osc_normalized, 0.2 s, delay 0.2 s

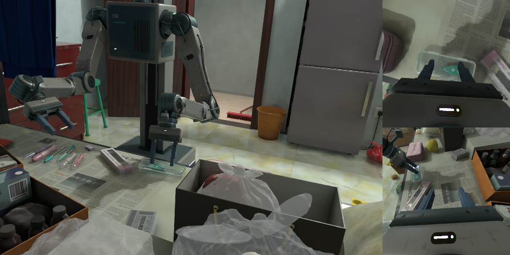R 738 118 161, 12 86 -50, 99 -14 0, 60. L 585 409 43, 43 10 -90, 22 -97 0, 60. Camera 1454 855 522, -88 -35 -34, -39 92 5

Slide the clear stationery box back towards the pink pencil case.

[0.000, 0.000, 0.000, 0.000, 0.000, 0.000, -0.08, 0.012, 0.036, 0.061, 0.000, 0.000, 0.000, -0.08]
